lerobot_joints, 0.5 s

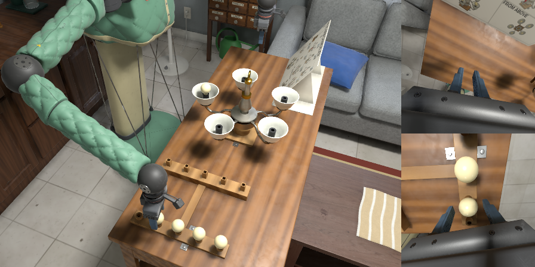R joints 88 77 -110 82 -87 68 -15, 695 -768 66, 0 0 -100, 34 -94 0, 66. L joints 94 59 -105 129 -96 80 -90, 592 234 192, 0 0 -100, 34 -94 0, 23. Torso joints 732. Camera 1131 -1228 1101, -36 60 -72, 85 52 1
{"right_j1.pos": 88.3, "right_j2.pos": 77.4, "right_j3.pos": -110.2, "right_j4.pos": 82.1, "right_j5.pos": -87.5, "right_j6.pos": 68.1, "right_j7.pos": -15.5, "right_grip.pos": 60, "left_j1.pos": 94.3, "left_j2.pos": 58.8, "left_j3.pos": -104.8, "left_j4.pos": 128.8, "left_j5.pos": -95.7, "left_j6.pos": 79.6, "left_j7.pos": -89.9, "left_grip.pos": 20, "t1.pos": 731.8}

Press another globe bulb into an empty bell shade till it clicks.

{"right_j1.pos": 87.3, "right_j2.pos": 77.1, "right_j3.pos": -110.3, "right_j4.pos": 81.7, "right_j5.pos": -87.4, "right_j6.pos": 67.0, "right_j7.pos": -15.8, "right_grip.pos": 60, "left_j1.pos": 94.3, "left_j2.pos": 58.8, "left_j3.pos": -104.8, "left_j4.pos": 128.8, "left_j5.pos": -95.7, "left_j6.pos": 79.6, "left_j7.pos": -89.9, "left_grip.pos": 20, "t1.pos": 731.9}
